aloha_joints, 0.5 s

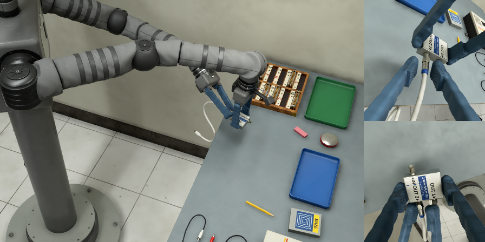R joints 90 -17 103 34 48 102 -3, 718 -220 926, -3 3 -100, -72 -70 0, 54. L joints 58 6 -65 65 79 -40 -156, 693 -178 912, 42 -76 -50, -62 -64 46, 21. Camera 243 -1366 2241, 15 66 -74, 98 -21 2
[1.017, 0.111, -1.134, 1.143, 1.384, -0.703, -2.730, 0.17, 1.574, -0.299, 1.795, 0.600, 0.846, 1.788, -0.050, 0.43]

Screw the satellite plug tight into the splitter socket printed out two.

[0.890, -0.096, -0.659, 0.620, 2.297, -1.018, -3.020, 0.17, 1.574, -0.299, 1.795, 0.600, 0.845, 1.790, -0.051, 0.35]
